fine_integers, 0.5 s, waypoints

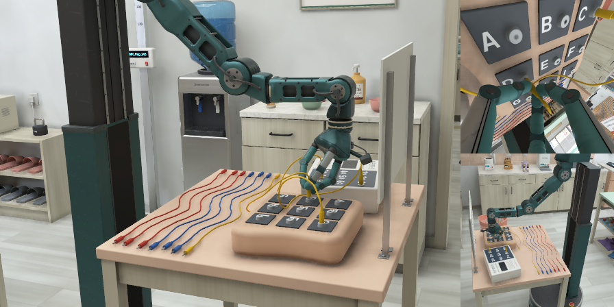R 522 -78 113, -41 -51 -76, -48 -59 65, 5, tips 0 -19 152, 5 3 152, -6 4 152. Base. Camera 911 -1449 552, -39 89 -24, 92 39 -4
52156,-7833,11330,23127,-8225,-2952,521,0,-1936,15173,544,314,15169,-613,354,15176,0,0,0

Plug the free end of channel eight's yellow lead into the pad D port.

51820,-8182,9771,23055,-8182,-3049,444,0,-352,14481,-1301,-696,13869,1250,-709,13911,0,0,-1
